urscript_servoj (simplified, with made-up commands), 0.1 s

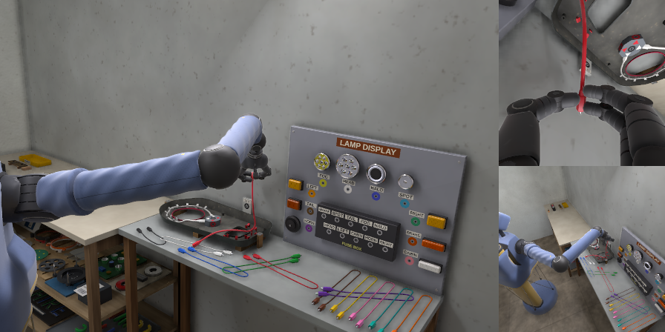R joints 57 119 -55 97 -51 17 3, 492 -974 261, 64 -11 -76, 16 99 -1, 4, tips 0 -15 159, 15 11 161, -15 13 161. Torso joints 593. Base. Camera -1272 -596 832, 94 -19 -28, -19 -98 4
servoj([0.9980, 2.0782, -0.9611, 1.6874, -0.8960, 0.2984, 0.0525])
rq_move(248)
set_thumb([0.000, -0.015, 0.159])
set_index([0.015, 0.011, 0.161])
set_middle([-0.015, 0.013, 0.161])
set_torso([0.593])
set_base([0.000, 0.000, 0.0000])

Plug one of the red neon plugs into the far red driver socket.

servoj([0.9943, 2.0738, -0.9603, 1.6848, -0.8939, 0.2990, 0.0443])
rq_move(255)
set_thumb([0.000, 0.004, 0.147])
set_index([0.015, -0.005, 0.151])
set_middle([-0.015, -0.003, 0.151])
set_base([0.000, 0.000, 0.0004])
